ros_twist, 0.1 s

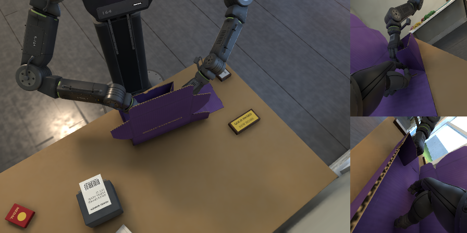R 448 -50 14, 21 -5 -98, 27 96 1, 70, tips 13 -2 104, 18 81 105, 3 81 105, -11 81 102, -23 80 90. L 392 133 2, -3 -27 -96, -33 91 -24, 0, tips 27 -66 80, 23 -93 102, 4 -34 53, -9 -31 49, -19 -32 45. Base. Camera 970 -151 1038, -43 19 -88, 38 92 1

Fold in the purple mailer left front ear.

right_twist: {linear: {x: 0.000, y: 0.000, z: 0.000}, angular: {x: 0.00, y: 0.00, z: 0.00}}
right_gripper: {position: 0.071}
right_thumb: {thumb_x: 0.000, thumb_y: 0.000, thumb_z: 0.000}
right_index: {index_x: 0.000, index_y: 0.000, index_z: 0.000}
right_middle: {middle_x: 0.000, middle_y: 0.000, middle_z: 0.000}
right_ring: {ring_x: 0.000, ring_y: 0.000, ring_z: 0.000}
right_little: {little_x: 0.000, little_y: 0.000, little_z: 0.000}
left_twist: {linear: {x: -0.004, y: -0.039, z: -0.008}, angular: {x: -0.10, y: 0.08, z: -0.48}}
left_gripper: {position: 0.000}
left_thumb: {thumb_x: 0.000, thumb_y: 0.000, thumb_z: 0.000}
left_index: {index_x: 0.018, index_y: -0.018, index_z: -0.003}
left_middle: {middle_x: 0.000, middle_y: 0.000, middle_z: 0.000}
left_ring: {ring_x: 0.000, ring_y: 0.000, ring_z: 0.000}
left_little: {little_x: 0.000, little_y: 0.000, little_z: 0.000}
cmd_vel: {linear: {x: 0.000, y: 0.000}, angular: {z: 0.00}}
